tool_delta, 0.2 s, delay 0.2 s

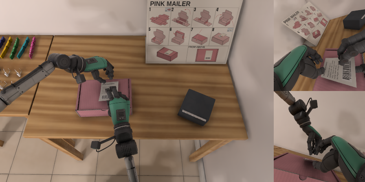R -113 654 343, -37 49 79, 10 -82 56, 33, tips 15 21 124, 24 69 126, 6 69 125, -10 40 66, -22 39 60. L -130 662 431, 21 98 -5, -77 13 -62, 16, tips 15 -31 124, 21 -62 126, 4 -63 125, -12 -63 122, -27 -65 109. Base. Camera 781, 0 87 49, 100 0 0

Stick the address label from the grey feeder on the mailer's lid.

R501499499500500500501t500500500i500500500m500500500r500500500l500500500 L499500504500500500501t500500500i500500500m500500500r500500500l500500500 B500500500
